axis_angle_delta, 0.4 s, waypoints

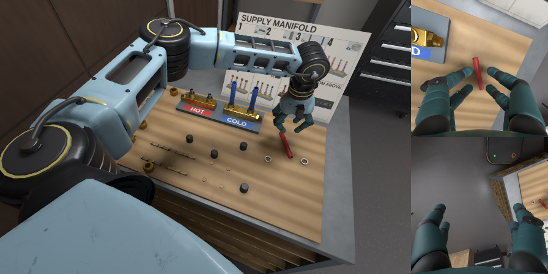R 447 -321 360, 0 0 -100, 0 100 0, 112, tips 19 -66 131, 19 66 131, -19 66 131, -19 -66 131. L 575 141 96, 14 -7 -99, 60 -79 15, 23, tips 19 20 131, 19 -20 131, -19 -20 131, -19 20 131. Base. Head 44 53. Camera 108 51 562, 43 42 -80, 69 -72 0

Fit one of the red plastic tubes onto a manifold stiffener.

right position: 0.0 0.0 0.0; rotation: 0.89 0.45 0.02 0.1; thumb: 0.0 0.0 0.0; index: 0.0 0.0 0.0; middle: 0.0 0.0 0.0; ring: 0.0 0.0 0.0
left position: 0.3 -0.5 -6.8; rotation: 0.23 0.61 0.75 14.4; thumb: 0.0 0.0 0.0; index: 0.0 0.0 0.0; middle: 0.0 0.1 0.0; ring: 0.0 -0.1 0.0
base: 0.0 0.0 0.0
